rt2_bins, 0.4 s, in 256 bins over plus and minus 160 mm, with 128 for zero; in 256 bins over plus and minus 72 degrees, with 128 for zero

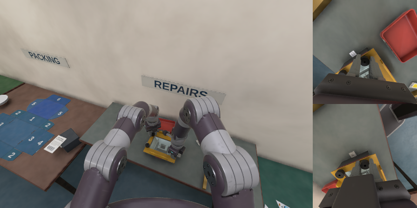R 419 -95 1051, 1 1 -100, -82 57 0, 26. L 563 41 1051, 1 1 -100, 40 -92 0, 26. Base. Camera 27 2 1836, 72 2 -69, 3 -100 0

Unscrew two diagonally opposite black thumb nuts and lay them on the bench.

0 128 128 128 127 128 219 254 128 128 127 127 128 220 254 128 128 128
